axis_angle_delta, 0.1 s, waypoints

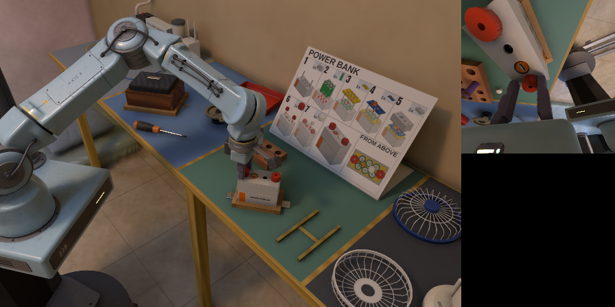R 577 193 100, 0 0 -100, -24 -97 0, 31. Base. Camera 706 -486 725, -18 76 -63, 97 23 0

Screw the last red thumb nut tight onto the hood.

position: 0.3 -0.3 0.2; rotation: 0.00 0.00 1.00 14.5
base: 0.0 0.0 0.0
